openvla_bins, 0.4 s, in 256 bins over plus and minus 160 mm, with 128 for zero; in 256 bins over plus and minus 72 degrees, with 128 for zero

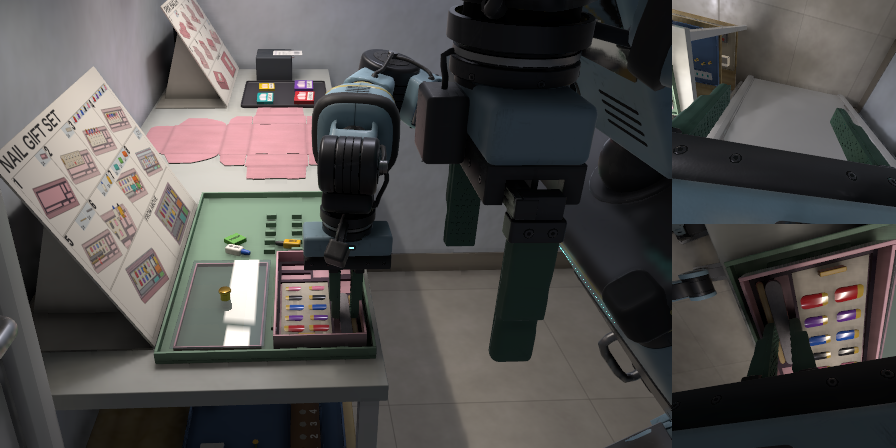R 12 113 874, -2 89 46, -100 1 -7, 14. L 88 31 384, -2 89 46, 5 46 -88, 110. Base. Camera 536, 2 -89 -46

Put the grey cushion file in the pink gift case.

128 127 129 128 128 128 23 128 128 128 128 128 128 255 128 128 128
